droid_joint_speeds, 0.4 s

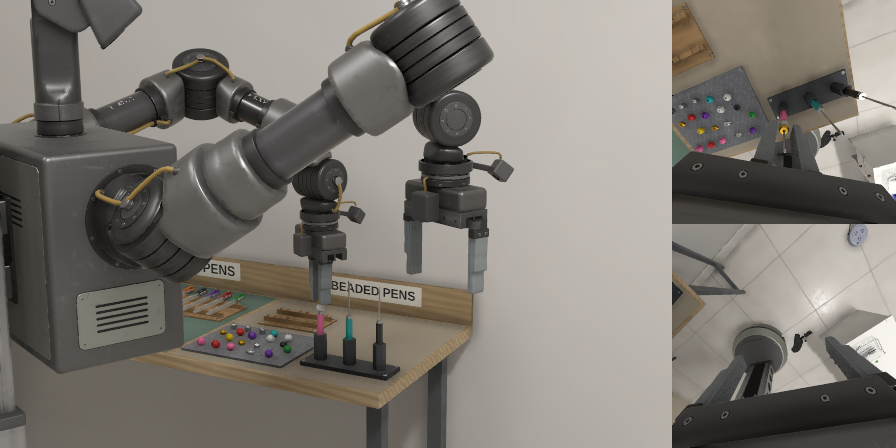R joints 143 46 -128 122 -76 31 157, 427 -347 278, 0 0 -100, 0 -100 0, 110. L joints 109 10 -117 92 -66 18 -17, 544 101 125, 0 -1 -100, -15 -99 1, 20. Torso joints 668. Camera -478 -1349 640, 58 79 -21, 81 -59 -1

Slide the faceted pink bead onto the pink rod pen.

[0.00, 0.00, 0.00, 0.01, 0.00, -0.01, 0.01, 0.00, 0.26, 0.05, 0.06, 0.07, -0.10, 0.22, 0.05, 0.82, 0.004]
